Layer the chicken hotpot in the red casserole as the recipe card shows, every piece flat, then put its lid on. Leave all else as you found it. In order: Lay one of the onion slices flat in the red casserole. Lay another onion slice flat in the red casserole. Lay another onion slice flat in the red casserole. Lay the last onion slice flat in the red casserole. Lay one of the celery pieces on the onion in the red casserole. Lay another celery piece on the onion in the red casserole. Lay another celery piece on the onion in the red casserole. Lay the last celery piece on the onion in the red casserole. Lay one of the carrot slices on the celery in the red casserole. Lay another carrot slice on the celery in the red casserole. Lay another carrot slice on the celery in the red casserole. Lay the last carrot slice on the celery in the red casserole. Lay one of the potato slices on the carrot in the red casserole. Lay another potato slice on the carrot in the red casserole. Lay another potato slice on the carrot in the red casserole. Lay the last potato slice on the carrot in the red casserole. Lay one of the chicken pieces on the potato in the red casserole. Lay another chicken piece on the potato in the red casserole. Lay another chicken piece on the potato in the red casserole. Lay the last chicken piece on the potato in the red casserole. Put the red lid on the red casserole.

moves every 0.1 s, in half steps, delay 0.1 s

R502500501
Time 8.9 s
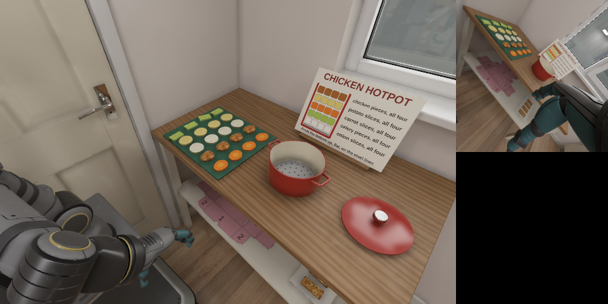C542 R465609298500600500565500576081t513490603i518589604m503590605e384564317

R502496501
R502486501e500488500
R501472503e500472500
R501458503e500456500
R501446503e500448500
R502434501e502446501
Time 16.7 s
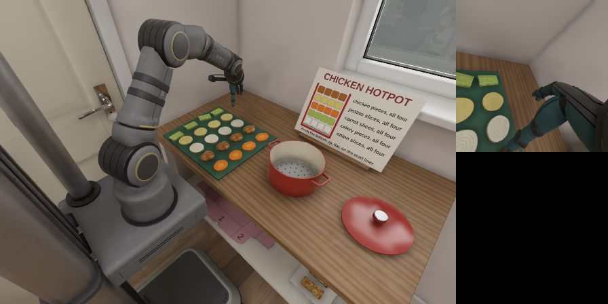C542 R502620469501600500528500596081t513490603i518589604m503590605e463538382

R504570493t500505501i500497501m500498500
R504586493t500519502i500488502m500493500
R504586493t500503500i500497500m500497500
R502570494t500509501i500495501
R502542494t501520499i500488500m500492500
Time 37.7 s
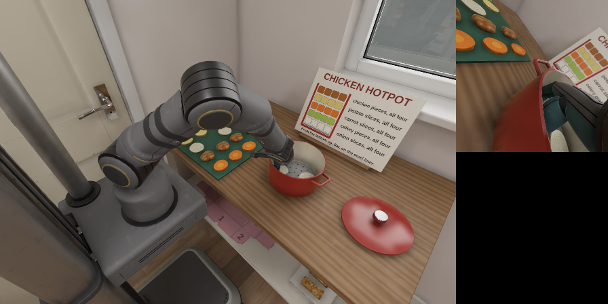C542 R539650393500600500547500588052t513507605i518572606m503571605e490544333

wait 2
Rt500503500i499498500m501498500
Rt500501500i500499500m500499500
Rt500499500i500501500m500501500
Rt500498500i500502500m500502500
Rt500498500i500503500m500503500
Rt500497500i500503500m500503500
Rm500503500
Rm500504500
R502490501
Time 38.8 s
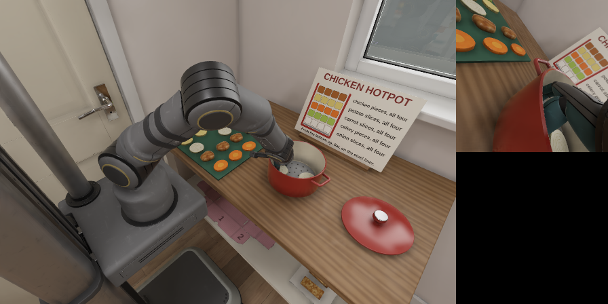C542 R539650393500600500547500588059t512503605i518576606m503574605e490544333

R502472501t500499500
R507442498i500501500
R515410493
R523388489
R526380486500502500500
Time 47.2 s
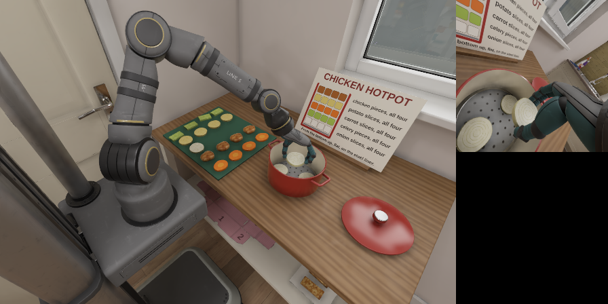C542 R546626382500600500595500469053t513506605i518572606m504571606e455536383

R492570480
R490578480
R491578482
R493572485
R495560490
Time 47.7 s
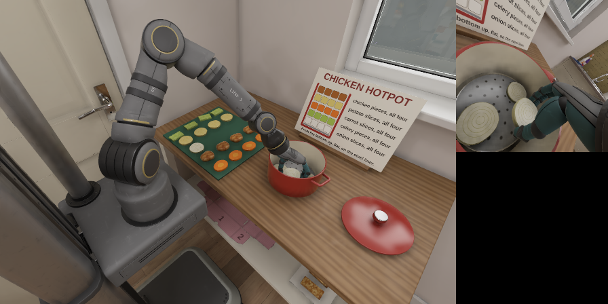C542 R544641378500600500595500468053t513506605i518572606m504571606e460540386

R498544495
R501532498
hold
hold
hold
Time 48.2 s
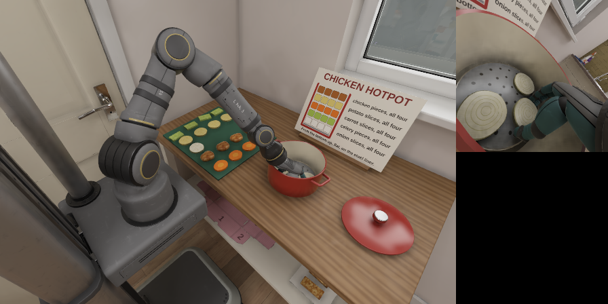C542 R544649377500600500595500468053t513506605i518572606m504571606e465545389

R500500500
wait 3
Rt500503500i500499500m500498500
Rt501500500i500499500m500499500
Rt500499500i500501500m500501500
Rt500498500i500502500m500502500
Rt500498500i500503500m500503500
Rt500497500i500503500m500503500
Rm500503500
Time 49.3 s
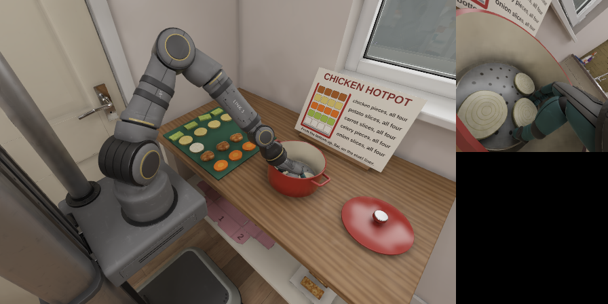C542 R544650377500600500595500468058t513504605i518574606m504574606e465545389

Rm500503500
Ri500501500
Ri500501500
hold
Ri500501500
R500484500e497486490
R502466501e489474482
R504432506
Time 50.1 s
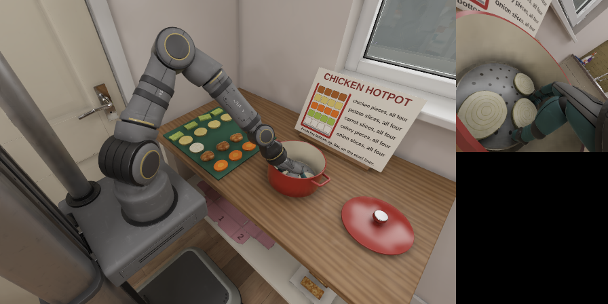C542 R544648377500600500595500469063t513502605i518577606m504577606e465545389

R510406514
R513386523500498500500
R513380530
R498394535500496500500
R478416541500494500500
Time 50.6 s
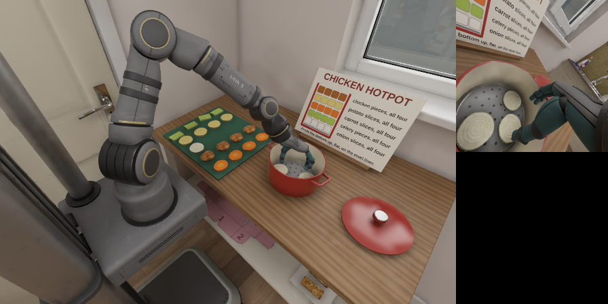C542 R546627381500600500595500469063t513502605i518577606m504577606e458535381

R447452552500488500500
R421480564500484500500
R407504576499482502500
R400516584499480502500
R398522588499480502500
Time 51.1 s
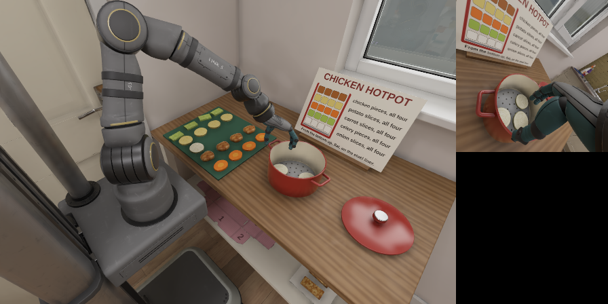C542 R532620394500600500598500479063t513502605i518577606m504577606e445530376

R395524585500478500500
R391524579500480500500
R385524571500480500500
R381524559500480500500
R376524548499478502500e437502474
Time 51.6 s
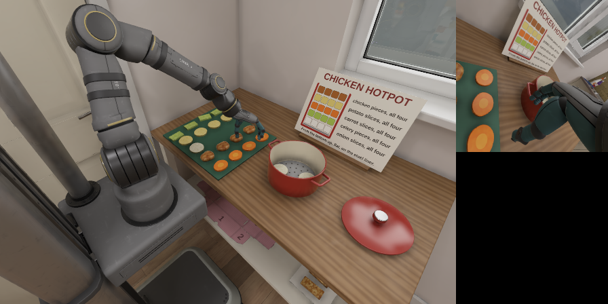C542 R508625411501600500600499494063t513502605i518577606m504577606e430531377

R373522539499478502500e438502466
R370522534499480502500e440502460
R369524531500480500500
R369526531502480501500
R380532535499482502500
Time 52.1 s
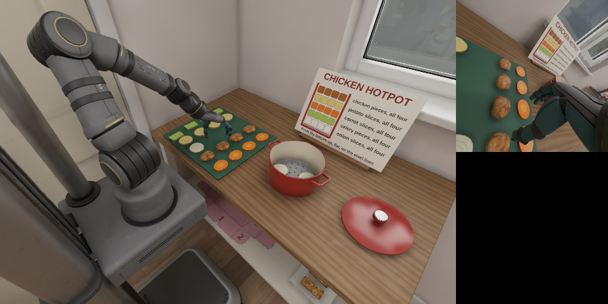C542 R480630420501600500600499510063t513502605i518577606m504577606e416532371

R393540540499488502500
R420546536e471526518
R447546524e479526525
R475534512501498503500
hold
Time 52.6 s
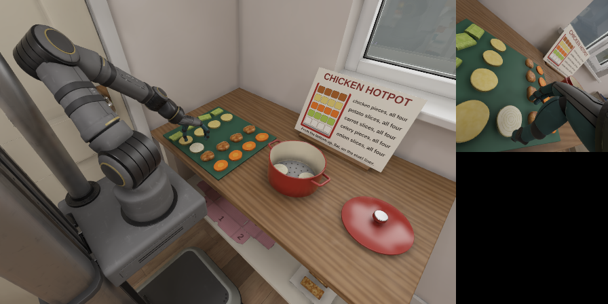C542 R461639427501600500599499516063t513502605i518577606m504577606e406538371

hold
hold
R502514501500504500500t500498500i500502500m500502500
R502530501500508500500
R504544501500510500500
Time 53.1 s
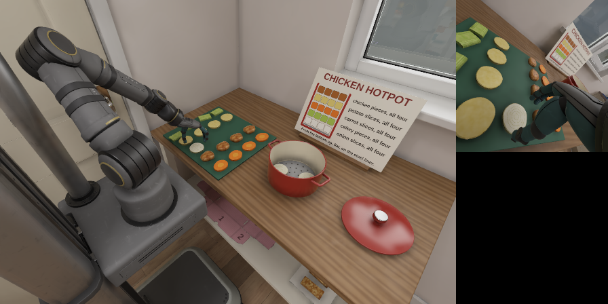C542 R460641427500600500599500516064t513501605i518578606m504578606e406539372

R504546501500510500500
R503538499
R503528499
R503516499
hold
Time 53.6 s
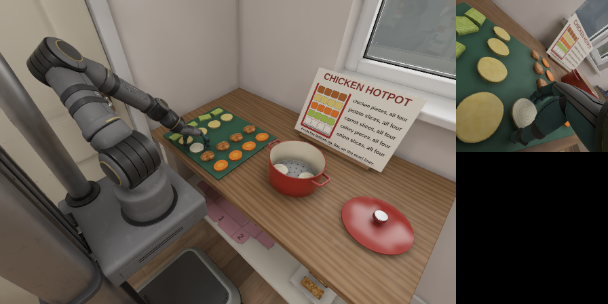C542 R460650427500600500599500511066t513500605i518579606m504579606e403545378

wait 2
Rt500505500i500497500m500495500
Rt500510500i500491500m500489500
Rt500511500i500491500m500488500
Rt500509500i500491500m500495500
Rt500501500i500502500m500500499
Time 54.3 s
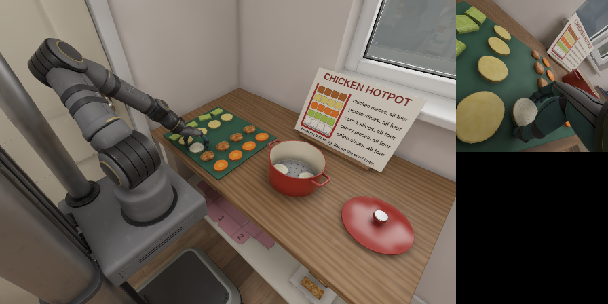C542 R461650427500600500599500511054t513505605i518573606m504572606e403546379

Rt500505500i500501500m500499499
Rt500506500i500500499
Ri500497500m500497500
Rt500506500i500496500
Rm500496500
Rt500506500
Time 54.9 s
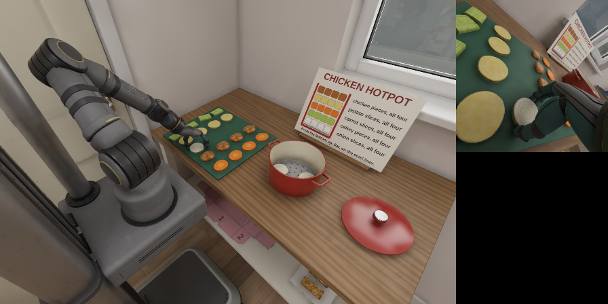C542 R460650427500600500599500511053t513507605i518573606m504572605e403546379

hold
R503488499
R503470499
R510444497
R522420491500502500500
R548410483500508500500
R580418470500516500500
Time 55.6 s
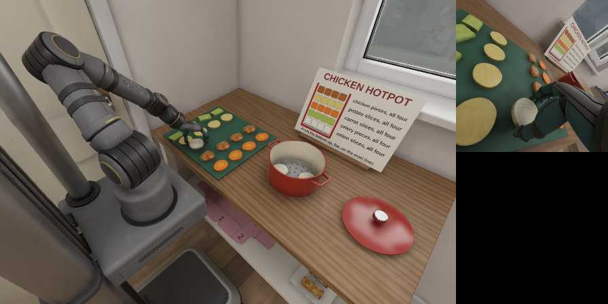C542 R462642427500600500599500511053t513507605i518572606m504572605e405541374

R607436460500522500500
R624454453500526500500
R629466449500526500500
R631472450498526499500
R631474450498526499500
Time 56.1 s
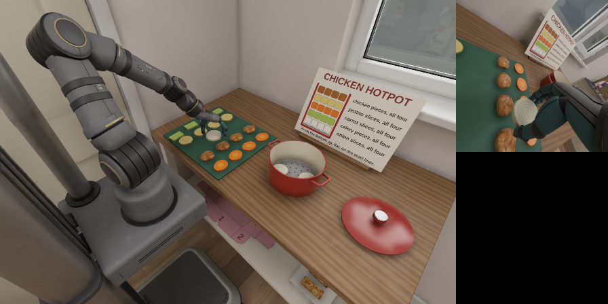C542 R483629419500600500600500496053t513507605i518572606m504572605e416533372

R633476450500528500500
R633476450500528500500
R633476450500528500500
R631474450501526498500
R631474450501526498500
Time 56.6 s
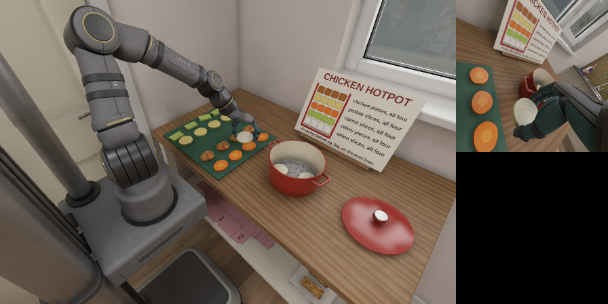C542 R511623409499600500597501476053t513507605i518572606m504572605e430532379

R631474450501526498500
R633478450500526500500
R629488451500524500500
R619502454500518500500
R596520461501512498500
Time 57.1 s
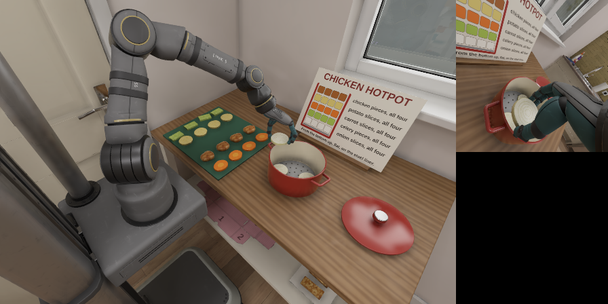C542 R539619398499600500591501457053t513507605i518572606m504572605e448536385

R564536473
R534536486
hold
R503508497
R501502498
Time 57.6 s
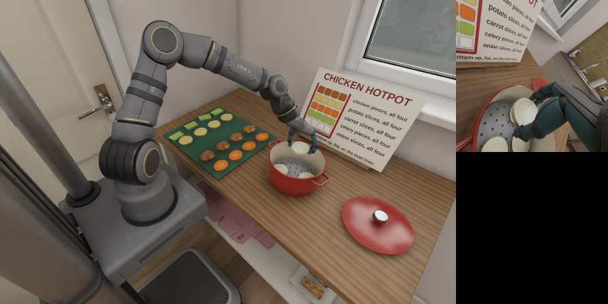C542 R552624393500600500588500453053t513507605i518572606m504572605e459542388

hold
hold
R502516505
R507536511
R509558516
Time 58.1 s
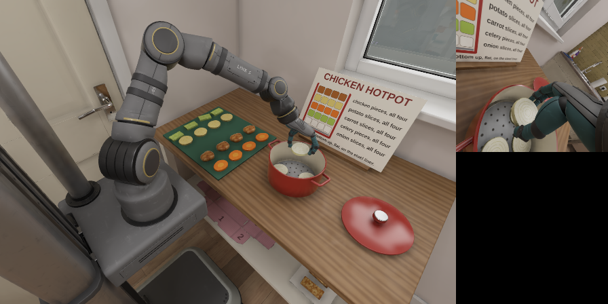C542 R552626393500600500588500453053t513507605i518572606m504572605e460542389

R513572519
R512578521
R511578518
R508570513
R504560508
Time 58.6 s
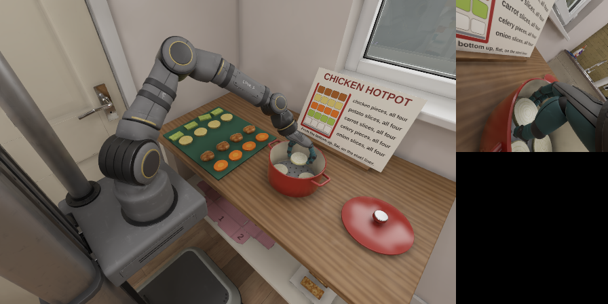C542 R555641397500600500588500453053t513507605i518572606m504572605e464551394

R502544505
R501532503
R500518500
hold
hold
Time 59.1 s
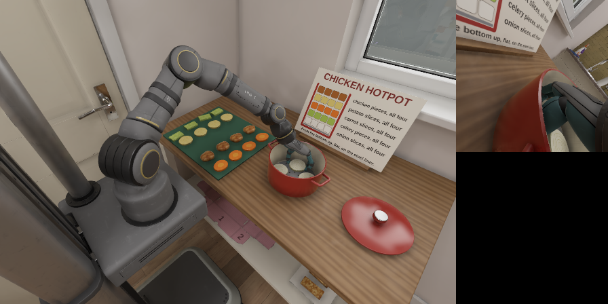C542 R555649398500600500588500453053t513507605i518572606m504572605e467558397

hold
Rt500505500m500498500
Rt500502500i500499500m500499500
Rt500499500i500501500m500501500
Rt500498500i500502500m500501500
Rt500498500i500502500m500502500
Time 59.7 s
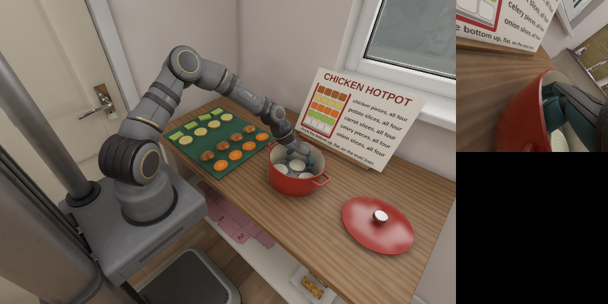C542 R555650398500600500588500453055t513506605i518573606m504572605e467558397

Rt500497500i500503500m500503500
Ri500502500m500503500
Rm500504500
R501496498t500498500i500501500
R501480498
R501458496
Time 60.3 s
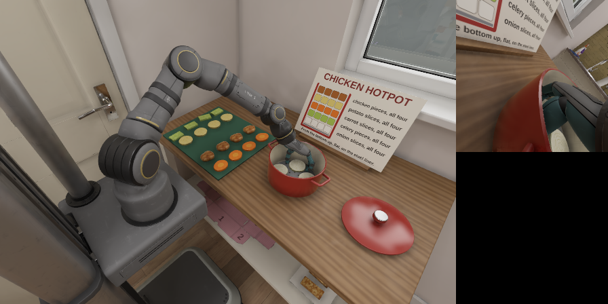C542 R555649398500600500588500453061t513503605i518576606m503577605e467558397

R495424490
R489398482
R483380475500498500500
R477380473499496502500
R463398485499490502500
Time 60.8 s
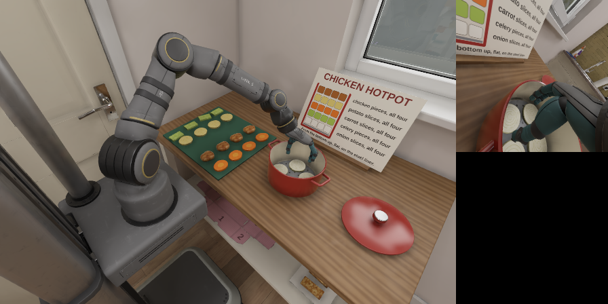C542 R554633396500600500588500453063t513501605i518577606m503578605e462547392

R442424502499484502500
R414460523500474500500
R391486541498466499500
R376506553498460499500
R372516558499456502500
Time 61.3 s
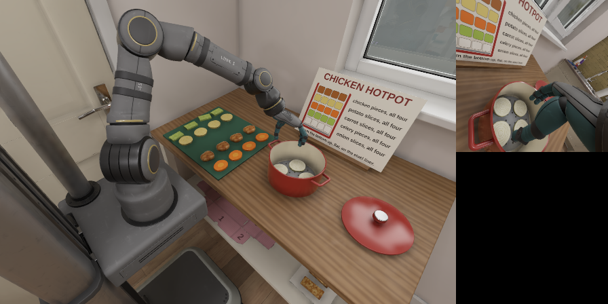C542 R540618397500600500594500466063t513501605i518577606m503578605e448534383

R372520558499456502500
R372520558499456502500
R372518558499456502500
R374518561499456502500
R374518561499456502500
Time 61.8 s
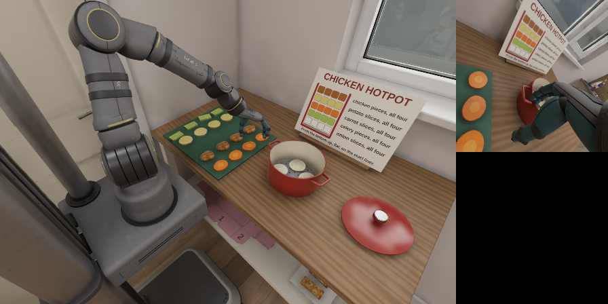C542 R512622410500600500600499498063t513501605i518577606m503578605e432529374

R375518563500456500500
R375518563502456501500
R375520563501456503500
R377518564501456503500
R377518564499454502500
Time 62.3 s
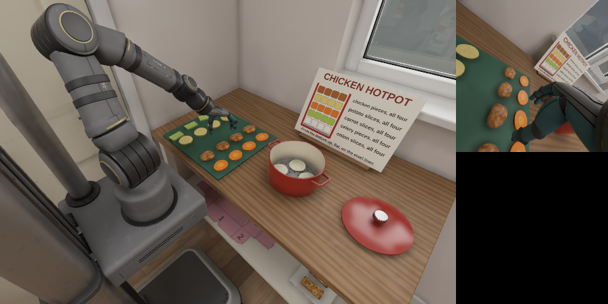C542 R485626423501600500595499530063t513501605i518577606m503578605e420529368

R378518566500454500500
R378518566499456502500
R378520566499458502500
R379522564499462502500
R384530560502468501500
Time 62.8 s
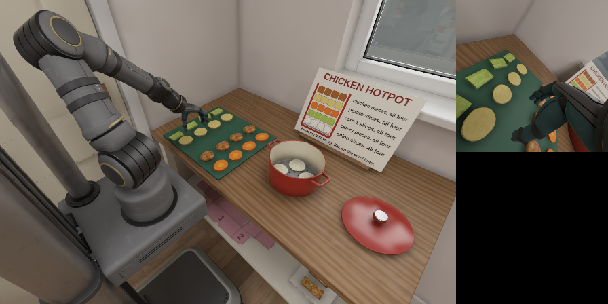C542 R458630437500600499580500559063t513501605i518577606m503578605e414531366

R395536553502478501500
R421542539
R449542525499494502500
R477530511
hold
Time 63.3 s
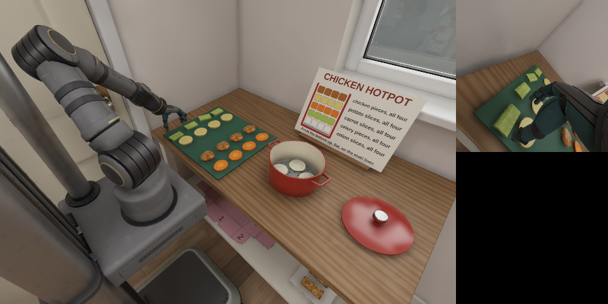C542 R437638448501600500570500571063t513501605i518577606m503578605e405538371

R502504501
hold
hold
R503514499i500501500
R503530499
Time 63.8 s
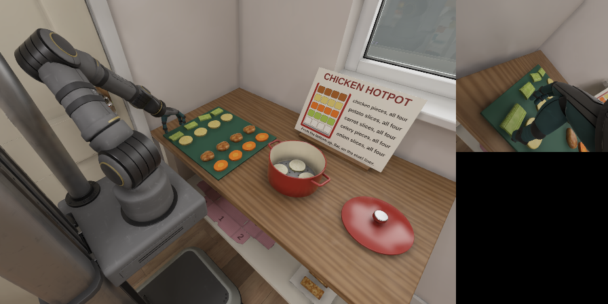C542 R436640448500600500570500572063t513501605i518577606m503578605e405540372

R503542499
R504544499
R503538499
R504528499
R502516501
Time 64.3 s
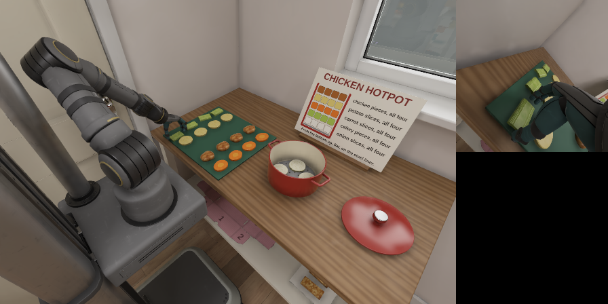C542 R436648448500600499570500572064t513501605i518577606m503578605e402545376

hold
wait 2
Rt500502500i500499500m500497500
Rt500507500i500493500m500492500
Rt500511500i500490500m500488500
Rt500510500i500490500m500493500
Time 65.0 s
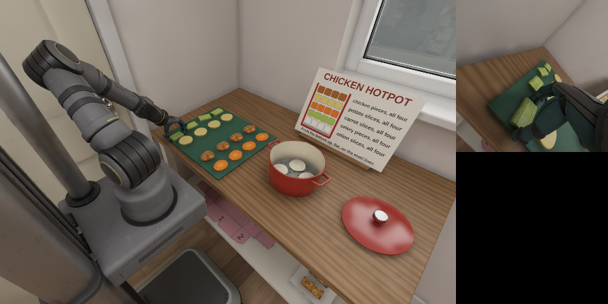C542 R436650448500600500570500572060t513503605i518576606m503575605e401546377

Rt500499500i500502500m500500499
Rt500504500i500501500m500500499
Rt500506500i499500500
Ri499497500m500498500
Rm500497500
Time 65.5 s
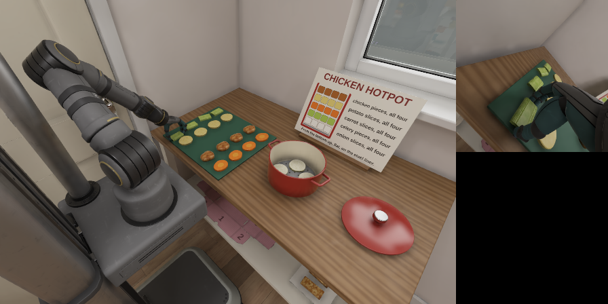C542 R436650448500600500570500572053t513507605i518572606m503572605e401546377

Ri500496500m500496500
Rt500505500
hold
R503496499t500506500
R503480499
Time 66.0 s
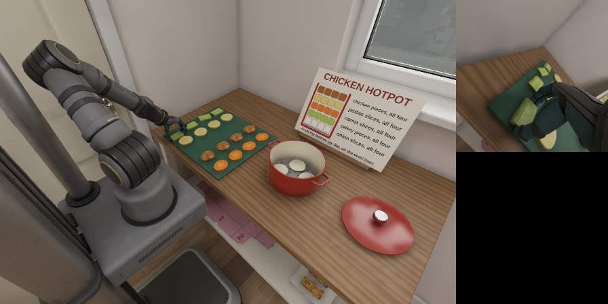C542 R436650448500600500570500572051t513507605i518571606m503571605e401546377

R503460497
R515432493
R530414485
R556416473500498500500
R580432464500496500500
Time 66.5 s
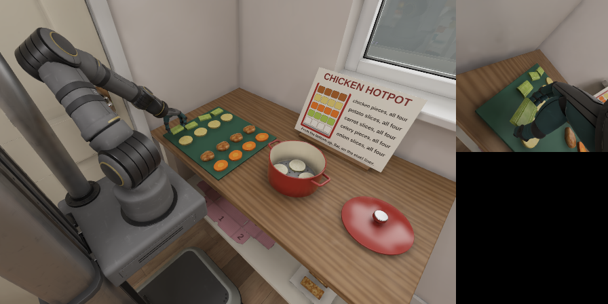C542 R439638447500600500570500572051t513507605i518571606m503571605e405539372

R604454468500494500500
R624468477500492500500
R635478489500490500500
R639482495500490500500
R635482495500492500500
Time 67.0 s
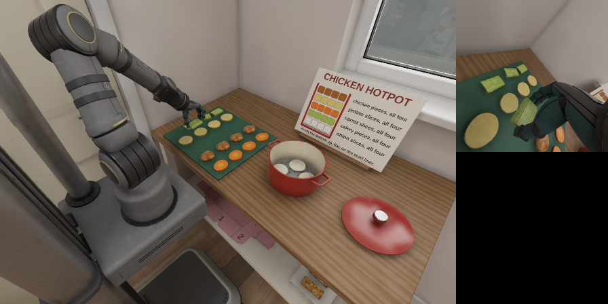C542 R463629442500600500565500576051t513507605i518571606m503571605e421529368

R629482493500492500500
R621482486500492500500
R615482480500494500500
R608484474500494500500
R603484463500494500500
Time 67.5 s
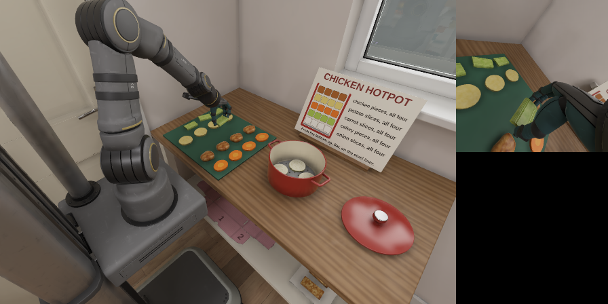C542 R488626440500600499560501580051t513507605i518571606m503571605e443526369

R598484455502494501500e569498458
R593482443502494501500e559498450
R588484433502492501500e550498445
R586482422501492498500
R584482408500490500500t499506500
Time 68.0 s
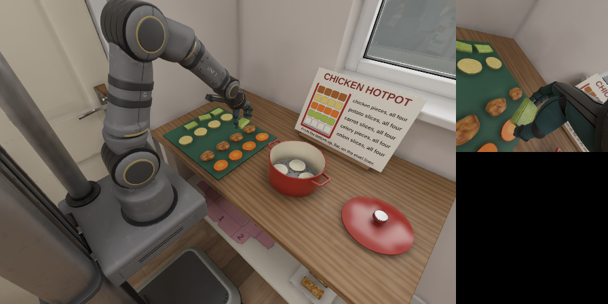C542 R508623429499600500557500583051t513507605i518571606m503571605e458525360

R584482396500490500500
R583482387500490500500
R582480384500490500500
R582482389500492500500
R585488398500492500500
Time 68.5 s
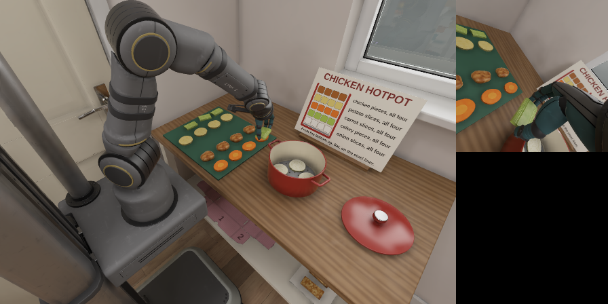C542 R525619407500600500550500586051t512507605i518571606m503571605e464525345

R588502416
R588516435500496500500
R570532456
R545540473
R521534488
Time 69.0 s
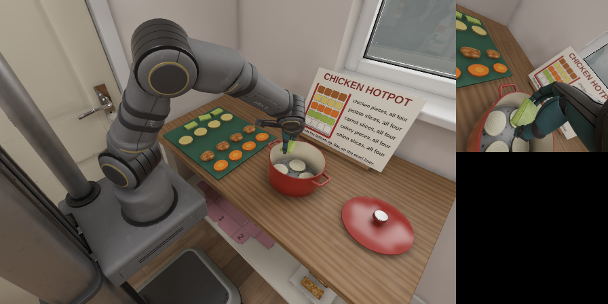C542 R542621391499600501547500588051t512507605i518571606m503571605e474530337

R508518496
hold
hold
R500500500498500499500
hold
R497510503
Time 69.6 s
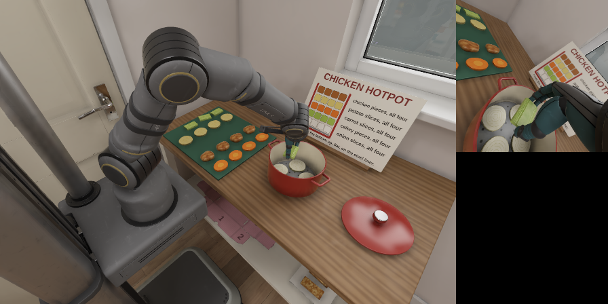C542 R544624390500600500547500588051t512507605i518571606m503571605e478533336

R490530505
R484556509
R477576513
R476584515
R479582512
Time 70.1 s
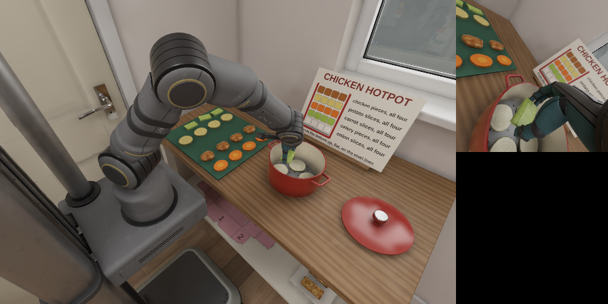C542 R542632391500600500547500588051t512507605i518571606m503571605e481536335

R487570508
R492554504
R497534501
R500518500
hold
